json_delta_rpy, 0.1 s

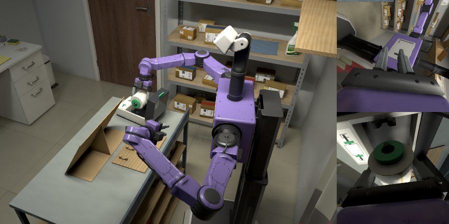R 585 -317 152, 13 33 -94, -95 32 -2, 90. L 333 209 389, -34 -82 -47, -22 -41 88, 28. Base. Camera 138 1151 1222, 15 -78 -61, -98 -18 0

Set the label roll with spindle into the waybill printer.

{"right": {"position": {"x": 1.3, "y": -1.5, "z": -2.4}, "rotation": {"roll": 0.2, "pitch": 0.8, "yaw": -0.4}, "grip": 0.85}}
